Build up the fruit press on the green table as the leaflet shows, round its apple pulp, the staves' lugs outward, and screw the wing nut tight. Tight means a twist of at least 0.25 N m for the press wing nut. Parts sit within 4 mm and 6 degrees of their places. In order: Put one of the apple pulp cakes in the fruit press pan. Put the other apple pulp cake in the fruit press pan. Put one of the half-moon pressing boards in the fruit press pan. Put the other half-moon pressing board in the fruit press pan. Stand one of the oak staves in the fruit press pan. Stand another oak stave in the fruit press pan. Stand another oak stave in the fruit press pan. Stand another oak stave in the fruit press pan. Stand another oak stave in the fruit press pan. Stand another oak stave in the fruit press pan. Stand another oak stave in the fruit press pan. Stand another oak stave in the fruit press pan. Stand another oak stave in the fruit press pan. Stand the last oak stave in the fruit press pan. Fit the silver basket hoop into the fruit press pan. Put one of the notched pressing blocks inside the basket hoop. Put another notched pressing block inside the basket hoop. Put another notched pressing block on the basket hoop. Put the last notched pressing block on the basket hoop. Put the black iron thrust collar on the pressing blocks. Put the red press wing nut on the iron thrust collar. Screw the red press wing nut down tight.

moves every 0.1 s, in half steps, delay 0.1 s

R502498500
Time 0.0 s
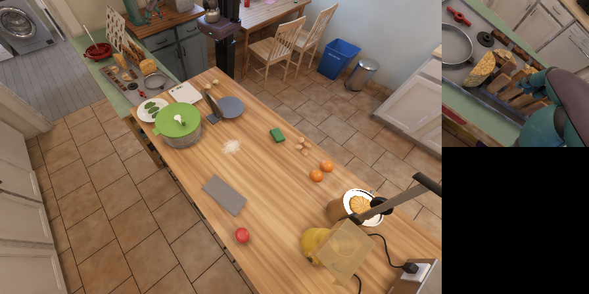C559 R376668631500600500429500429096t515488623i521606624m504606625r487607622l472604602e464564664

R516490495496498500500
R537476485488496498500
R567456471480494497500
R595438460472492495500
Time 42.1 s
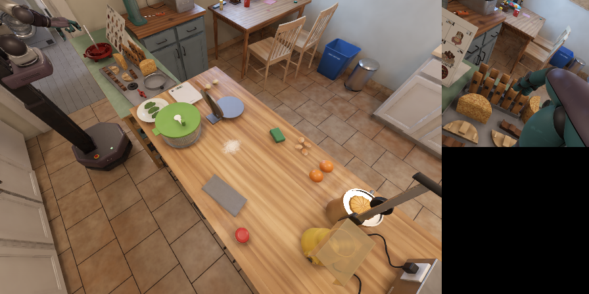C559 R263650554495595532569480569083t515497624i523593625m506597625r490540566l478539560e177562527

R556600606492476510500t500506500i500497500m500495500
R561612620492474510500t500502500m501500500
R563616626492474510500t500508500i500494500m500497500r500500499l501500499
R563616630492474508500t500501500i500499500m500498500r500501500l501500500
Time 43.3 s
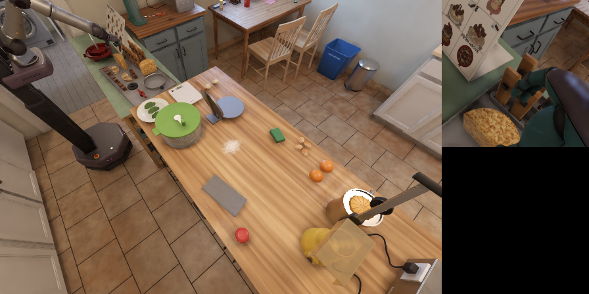C559 R288702603471595513540500592067t515506624i524588625m506589625r490540567l479539560e251592524

hold
hold
hold
hold
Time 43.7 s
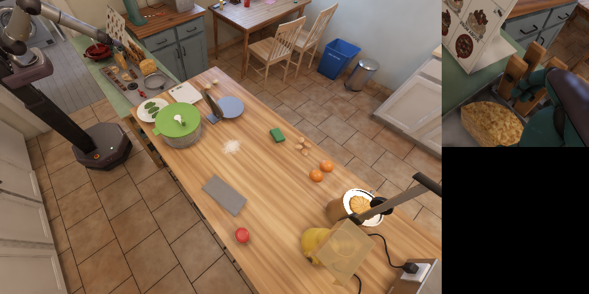C559 R289710604472595512540500592067t515506624i524588625m506589625r490540567l479539560e255598524

hold
hold
hold
R498496498
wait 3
R498502500
R498516502
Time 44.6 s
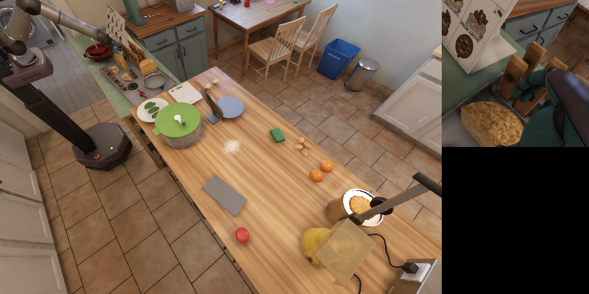C559 R289710603472595512540500592067t515506624i524588625m506589625r490540567l479539560e255598524

R498532502500498500500
R498544502
R498546500
R500546500
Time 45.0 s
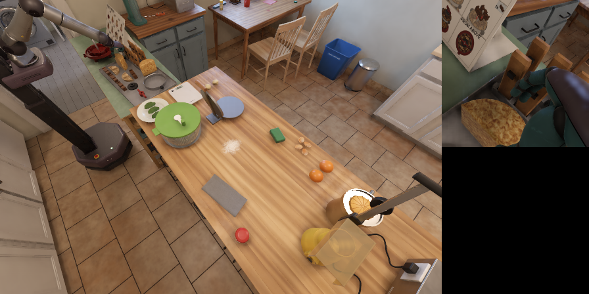C559 R289714604471595512539500592067t515506624i524588625m506589625r490540567l479539560e257601525

R500542498
R498530498
hold
hold
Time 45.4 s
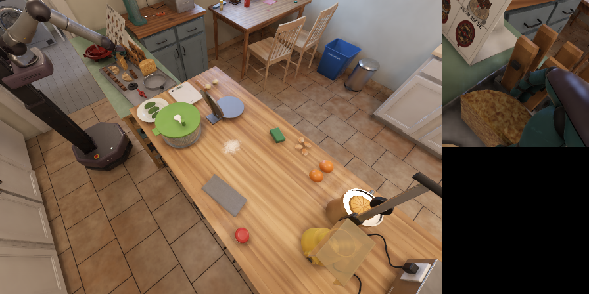C559 R289721604471595512539500592067t515506624i524588625m506589625r490540567l479539560e261607524

hold
hold
Rt500505500i500495500m500495500
hold
Rt500505500i500495500m500495500
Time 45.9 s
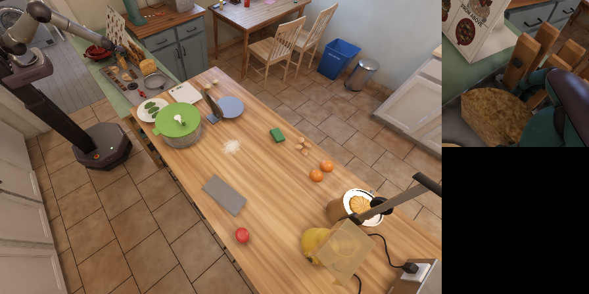C559 R289722604471595512539500592065t515507624i524587625m506587625r490540567l479539560e261607524

Rt500505500i500501500m500495500
Ri500501500m500495500
Rt500499500m500495500
Rt500503500i500498500m500498500r500500499
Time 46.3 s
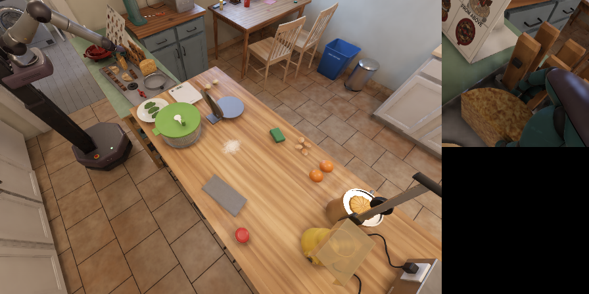C559 R289722604471595512539500592057t515511624i524586625m506581625r490540567l479539560e261607524

Rt500510499i500495500m500496499r500500498l500500498
Rt501518498i499491500m500493498r500500497l500500497
Rt501519498i499491500m500492498r500500497
Rt500519498i499490500m500490498r500500497l501500497
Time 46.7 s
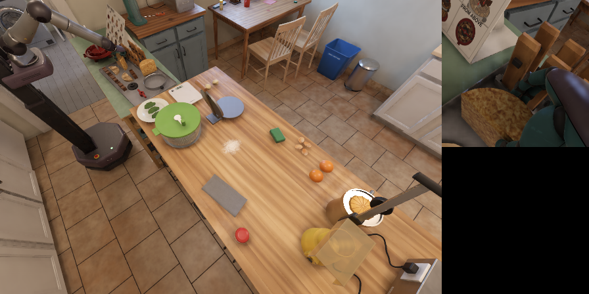C559 R289722604472595512539500592054t516513624i524584625m506580625r490540565l479539558e261607524

Ri500490499m500490498r500500497
Rt501518497i500490499m500490498r500500497l501501498
Rr500500497l500500498
hold
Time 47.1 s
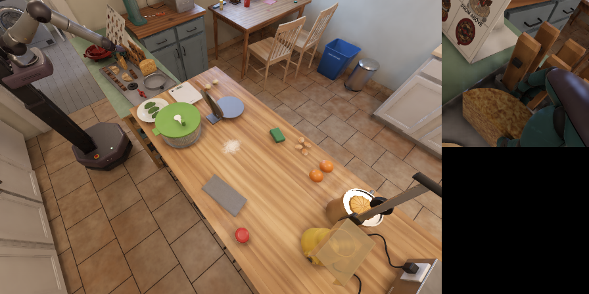C559 R289722604471595512539500592047t515516624i524581625m506577625r490540560l479540554e261607524

Rr500501497l500500498
hold
Rt502518497i499489499m500490498l500501498
hold
Rr499501499l500501499
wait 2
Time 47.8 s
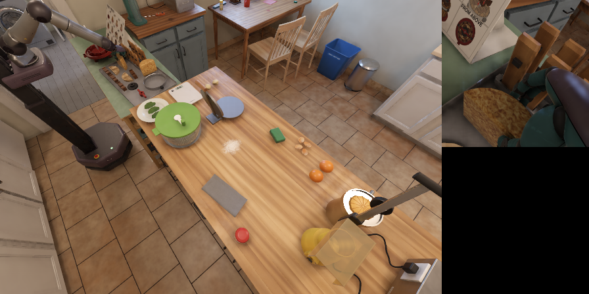C559 R289722604471595512539500592044t514517624i524579625m506575625r490542556l478541551e261607524

Rt503518497r500502499l500501499
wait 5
R498482500
R498464500
R494444502
R488432502500502500500
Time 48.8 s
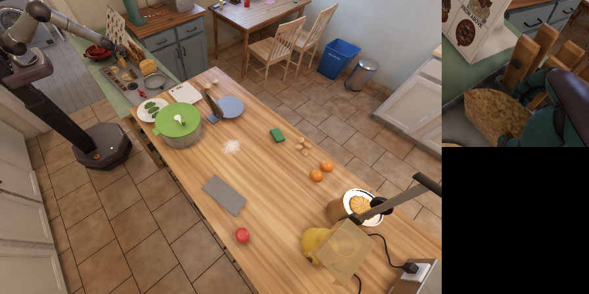C559 R289720604472595512539500592044t515518624i524579625m506575625r490543556l478542550e260606524

R474430507e460442510
R457436514500504500500e458444512
R435446531500506500500e459448516
R414452547500506500500t504518497e459452524
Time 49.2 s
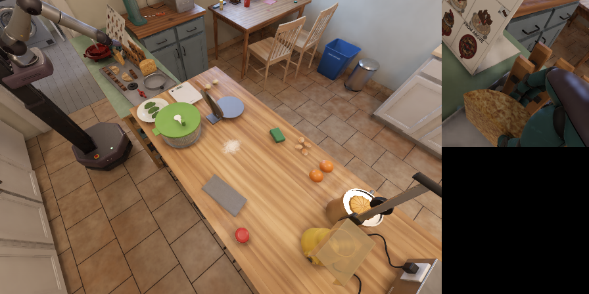C559 R285710605472595512540500591044t515518624i524579625m506574625r490543556l478542550e255597525

R399452572500508500500e454454542
R390454594500508500500e450458560
R392460608500508500500e449466578
R399470618500508500500e450476592
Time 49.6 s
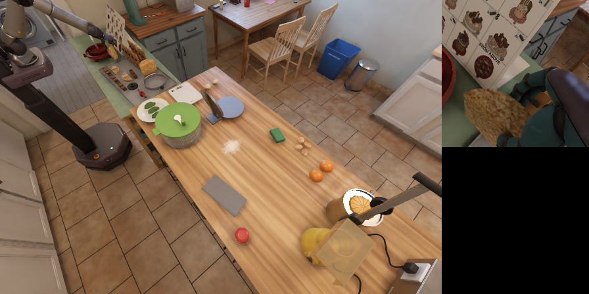C559 R271703616472595513544500590043t516518624i524579625m506574625r490543556l478542550e247589530

R403480626500510500500e446486606
R403488630502512500500e438492616
R405492624502512500500e432496615
R408494608500510500500
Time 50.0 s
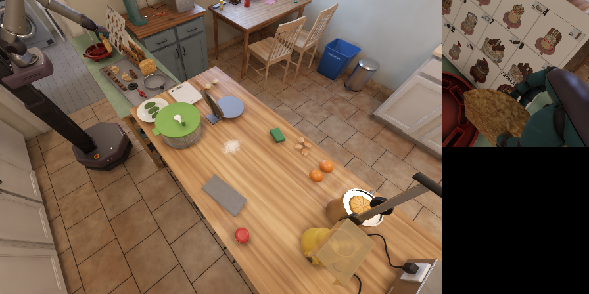C559 R255700637473595515549500587043t516518624i524579626m506574625r490543556l478542550e239586547

R415494581500510500500
R422496555500510500500
R433498529502510498500
R442502510502508498500
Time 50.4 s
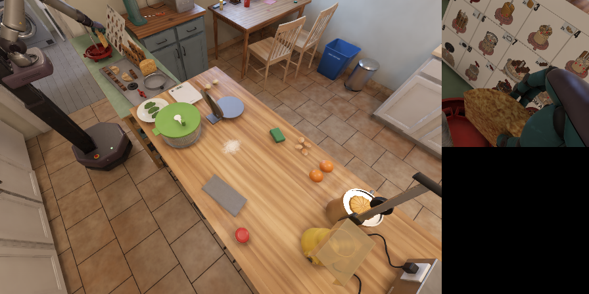C559 R239700654474595516555501584043t516518624i524579626m506574625r490543556l478542550e226585563

R460502500
R478500497
hold
hold
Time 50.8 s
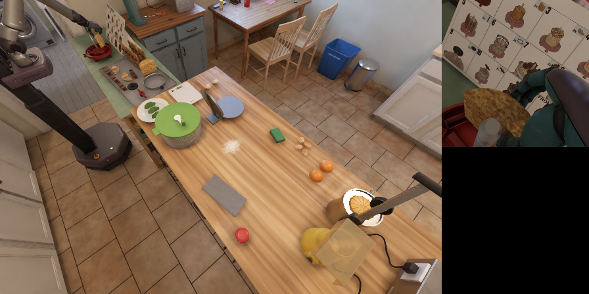C559 R233700655475595518557500582043t516518624i524579626m506574625r490543556l478542550e225585564

hold
hold
hold
Rt501517496m499493498
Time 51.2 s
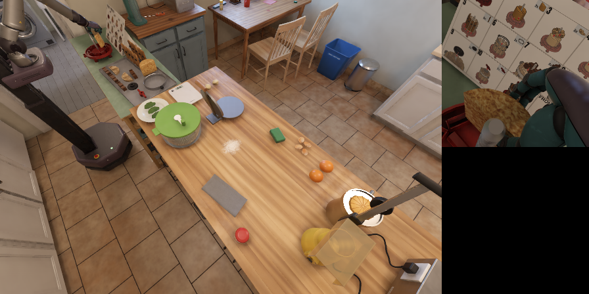C559 R233700655475595518557500582043t516518624i524579626m506574625r490543556l478542550e225585564

R502496494
hold
hold
hold
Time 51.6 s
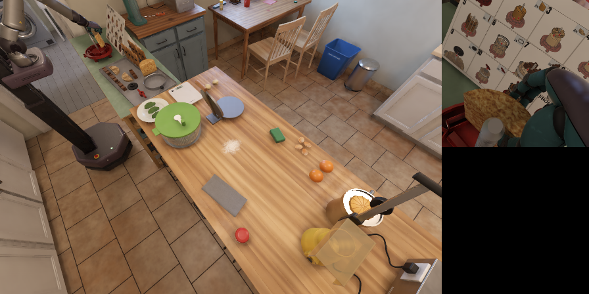C559 R233700654475595518557500582043t515518624i524579626m506574625r490543556l478542550e225585564

hold
R494502494498502502500
R490508490498504504500
R484514489498504504500
R483518487498504504500
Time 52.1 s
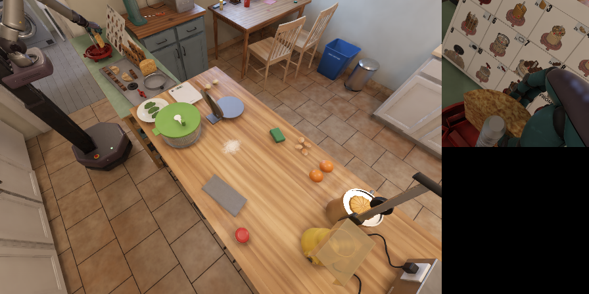C559 R233701654474595517558501582043t515519624i524579626m506574625r490543556l478542550e225585564

R490526488
R496534492500502502500
R500542492502500504500
R504542490506502506500
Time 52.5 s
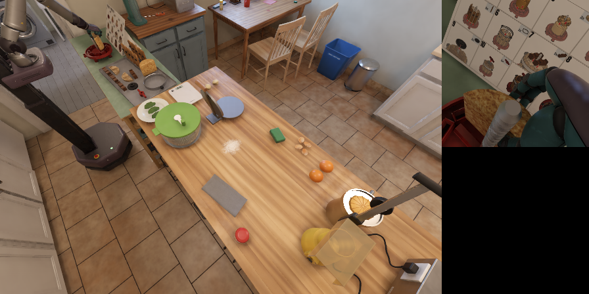C559 R230706653473595517559503581043t515519624i524579626m506574625r490543556l478542550e229588565

R504528490
hold
hold
hold
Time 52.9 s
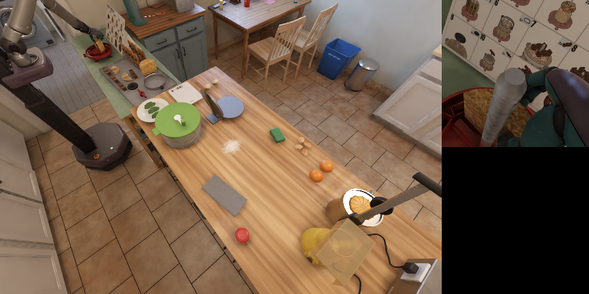C559 R231712652471594519559502580043t515519624i524579626m505574625r490543556l478542550e239595563

hold
hold
R498500498t502508499i499495499m500496499
Rt499500500i500500501m500499500
Rt500498500i500502500m500502500
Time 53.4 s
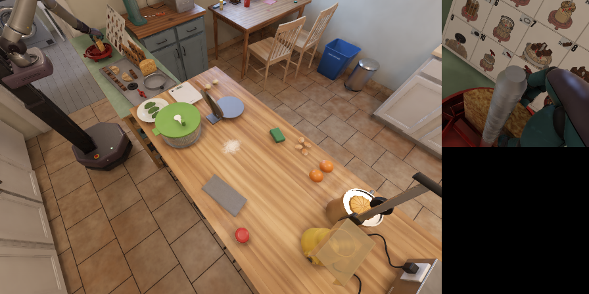C559 R231712652471594519560502580044t515518624i524579625m505574625r490543556l478542550e240596562

Rt500497500i500505500m500505500
Rt501491500i500511499m500512500r500499502l500499501
Rt501489500m500514500r500496504l501497503
Rt501492500i500502500m501508500r500499505l500499504
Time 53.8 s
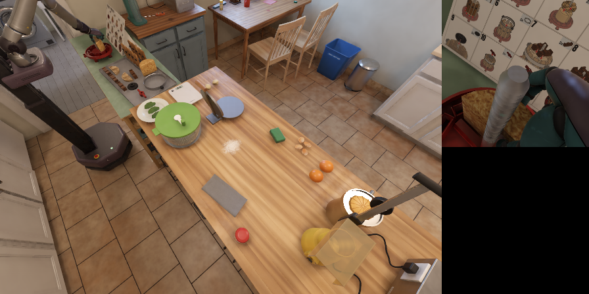C559 R231712652471594519560502580060t515510624i524588625m506583625r490542557l478541551e240596563

Rt500498500m501502500r500499503l501498504
R502480496r500501504l501499505
R502448496m500499500
R508426488500504498500r500501503l500501503
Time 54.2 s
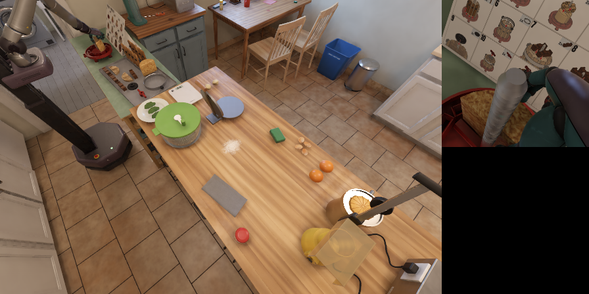C559 R231711652471594519559502580067t515506624i524587626m506588625r490541562l479539557e239595563

R517424475500510498500r500500502l500500502
R540440452498522496500
R571462423496536496500r500499501
R596480398494550494500r500499501e472458453
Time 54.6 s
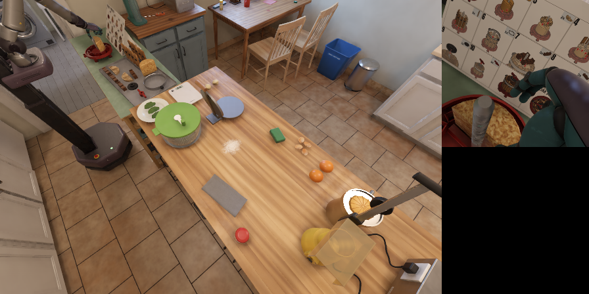C559 R236699646475594521567501574066t515506624i524587626m506588625r490541565l479539560e227582557

R616490383492558492500
R627494379492564492500
R633496381490566492500
R640496386488568492500e470484497
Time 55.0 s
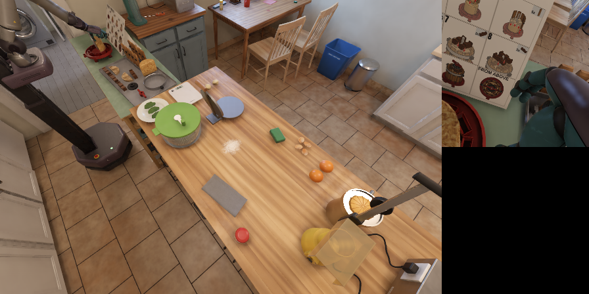C559 R254698630484596524586501551066t515506624i524587626m506588625r490540566l479539560e224578552

R644496390488568494500
R648494398488568496500
R652494402486568497500
R657496408486570499500
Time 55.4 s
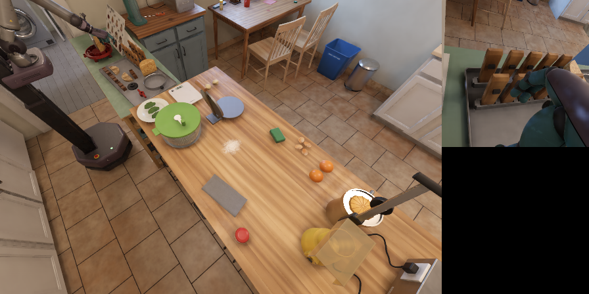C559 R278697612496598522599501514066t515506624i524587626m506588625r490540566l479539560e221576551

R659496414486570499500
R659496422486568501500
R661496428488568502500
R666498433488568504500
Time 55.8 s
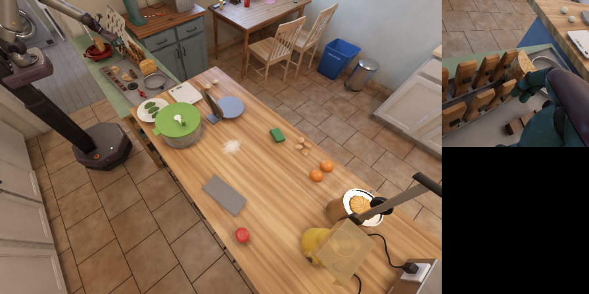C559 R304697598503599514597500476066t515506624i524587626m506588625r490540566l479539560e230581551

R670500439488568504500
R664502448488564504500
R654506456490560504500
R625520465492548504500
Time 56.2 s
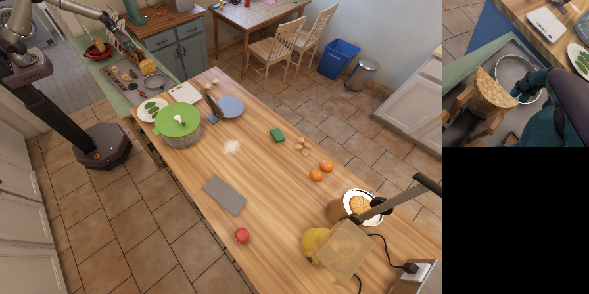C559 R332697588504600506581500442066t515506624i524587626m506588625r490540566l479539560e245595552

R585542477496534502500
R549566486498520500500
R522580493e525574523
R508572496e515554521
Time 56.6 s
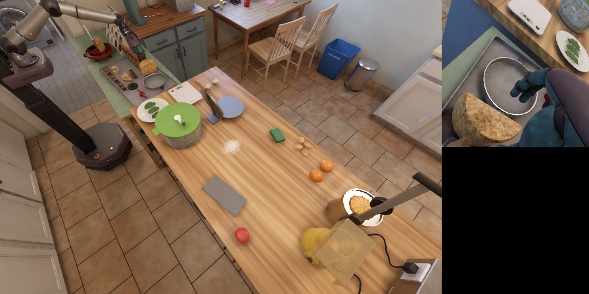C559 R346705584502600503568500427066t515506624i524587626m506588625r490540566l479539560e256613555

R502546498
R500520500
hold
hold
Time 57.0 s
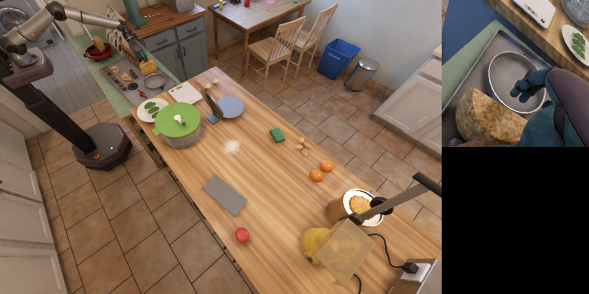C559 R347712584503600502568500426066t515506624i524587626m506588625r490540566l479539560e258620558

hold
hold
hold
R496498500
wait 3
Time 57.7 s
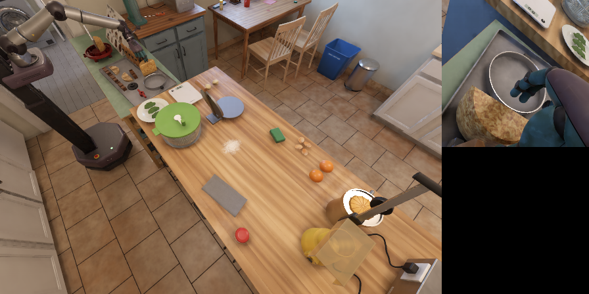C559 R346712585503600502568500427066t515506624i524587626m506588625r490540566l479539560e258620558

hold
R500518498500500502500t500499500i500501500m500501500
R500536498
R500552498
R500554498
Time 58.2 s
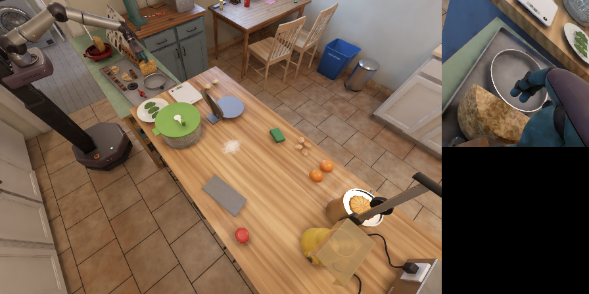C559 R346716585502600502568500427068t515505624i524588626m506588625r490540566l479539560e259622558

R498538498
R498520498
hold
hold
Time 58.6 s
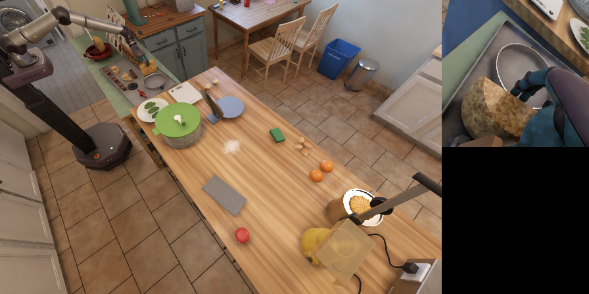C559 R347722585502600502568500427068t515505624i524588626m506588625r490540566l479539560e260626559

hold
Rt500505500i500496500m500495500
hold
Rt500505500i500496500m500495500
Rt500505500i500495500m500495500
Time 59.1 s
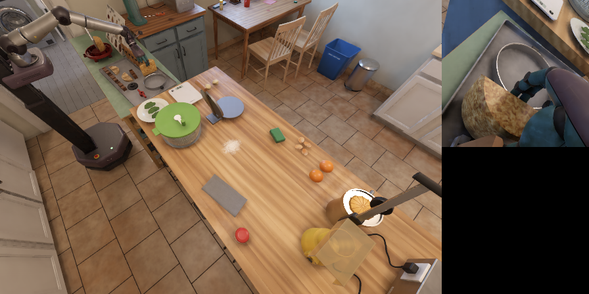C559 R347722585502600502568500427059t515510624i524584626m506584625r490540566l479539560e260627559

Rm500495500
Rt500504500i500495500m500499500
Rt500504500i500501500m500501500
Rt500503500i500499500m500498500
Rt500509499i499495499m500494499r500500498l500501498
Rt501515498i499490499m500491498r500500497l501500497
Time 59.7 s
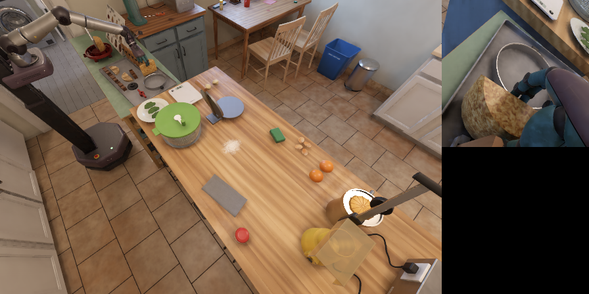C559 R347722585502600502568500427053t515514624i524582626m506582625r490540566l479539560e260627559

Rt501516498m500491498r500500497l501501497
Rt501517497i499490499m500490498r500500497l501501497
Rt501517497i499490499r500500497
Rm500491498r500500497l500500498
